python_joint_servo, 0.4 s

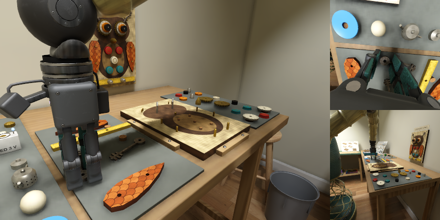R joints 126 12 60 113 -62 -60 4, 573 123 807, 0 0 -100, 99 -17 0, 34. Torso joints 426. Camera 288 202 1008, 69 -64 -34, -67 -74 3
arm.servo_j([2.205, 0.203, 1.049, 1.977, -1.075, -1.044, 0.071])
arm.gripper.move(0.034)
torso.move(0.426)

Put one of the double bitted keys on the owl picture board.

arm.servo_j([2.204, 0.203, 1.048, 1.979, -1.077, -1.040, 0.072])
arm.gripper.move(0.000)
